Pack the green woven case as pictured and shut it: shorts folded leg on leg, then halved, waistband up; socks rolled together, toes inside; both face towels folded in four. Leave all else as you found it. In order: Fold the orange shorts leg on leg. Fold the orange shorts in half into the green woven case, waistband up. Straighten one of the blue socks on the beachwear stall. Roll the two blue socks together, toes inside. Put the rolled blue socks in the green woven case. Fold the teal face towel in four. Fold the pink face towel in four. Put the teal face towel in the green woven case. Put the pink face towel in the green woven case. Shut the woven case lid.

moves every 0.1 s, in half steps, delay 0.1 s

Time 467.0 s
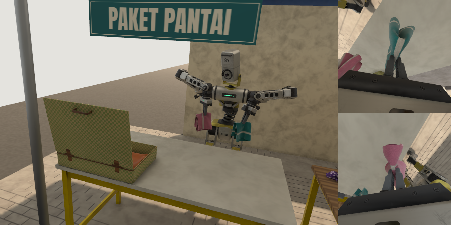C516 R577631696500600500464500593007e528562747 L641631658467594491527500404007e729574679

hold
hold
hold
hold
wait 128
B500500498
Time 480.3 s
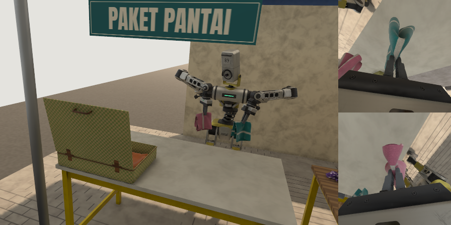C516 R577631696500600500465500594007e528562747 L641631658467594491527500404007e729574679

B499500493
B497500486
R500500500 B495500479
B494500472
B493500465
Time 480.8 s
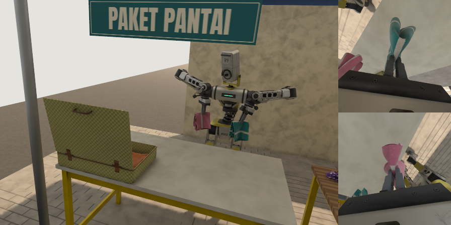C516 R574631700500600500469500595007e528562752 L636631660466594492523500403007e726574677

R498500500 L498500500 B491500459
R498500502 B490501454
B489501448
B488501443
B486501438
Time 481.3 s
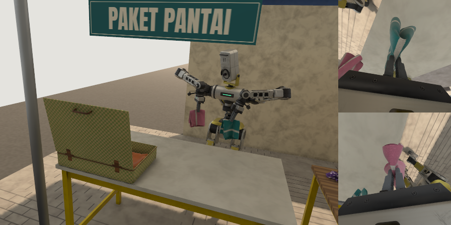C516 R566631718500600500486500599007e529562775 L620631667465594498506500400007e713574669

B485501433
R500500502500502500500 L500498502500502500500 B485501429
B484501426
R500500500 B483501423
L500500502 B483501420
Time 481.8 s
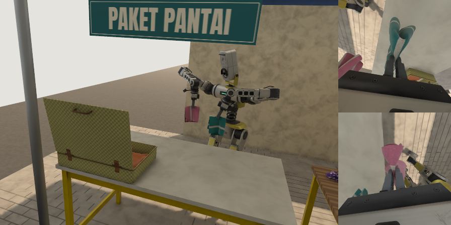C516 R559631747500600500512500599007e538562811 L597631684466594507479500402007e689574662

B482501417
B482501416
B482502415
B482502415
B481501415
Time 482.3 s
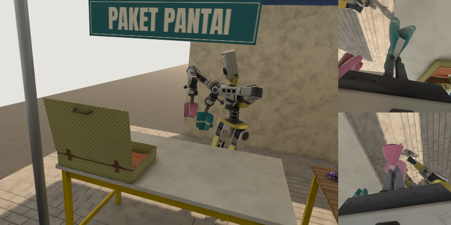C516 R561631783500600500542500591007e561562850 L578631711470594517450500414007e658574662

B481501415
B482501416
B483502418
B483502421
B483501424
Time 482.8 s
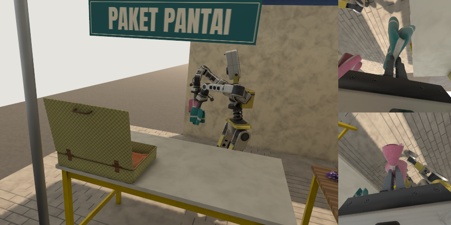C516 R574631816500600500568500573007e595562880 L568631742477594526425500433007e628574671

B484501427
B485501431
L500500498 B486501435
B487500440
B488500444
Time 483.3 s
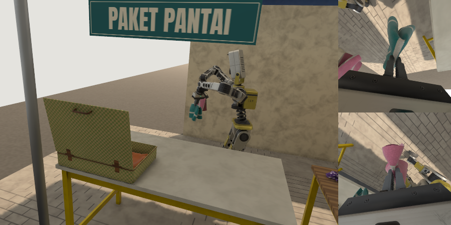C516 R593631839500600500585500553007e630562896 L568631770485594531411500455007e607574686

L500500500 B489501450
B491501456
B492500462
R498500500 B493500468
L500500500 B494500475
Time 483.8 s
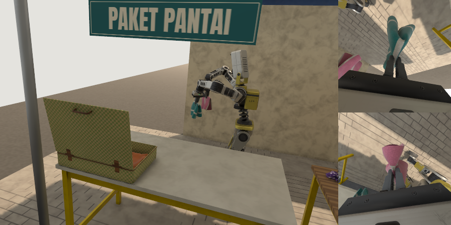C516 R608631852500600500593500537007e656562902 L571631787490594533404500471007e595574698

B496500482
R498500498 B498500488
R498500498 L500500498500500500500
B502500499
B506500500
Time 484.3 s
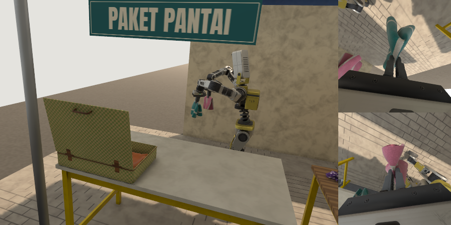C516 R612631855500600500594500533007e665562902 L573631792492594533403500475007e591574703

B510500500
B515500500
B520500500
B525500500
B529500500
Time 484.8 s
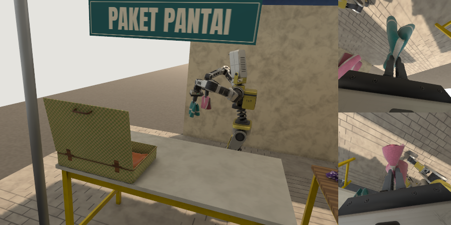C516 R605631857500600500594500533007e658562904 L566631795491594534403500475007e586574705

B533500500
B537500500
B542500500
B546500500
B549500499
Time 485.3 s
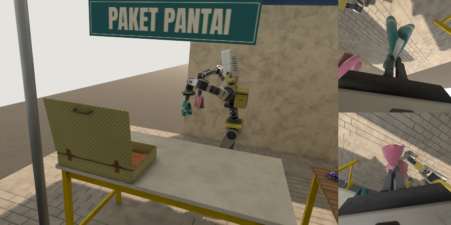C516 R587631864500600500594500533007e641562911 L547631802491594534403500475007e568574712

B552500499
B555500500
B559500500
B562500500
B564500500
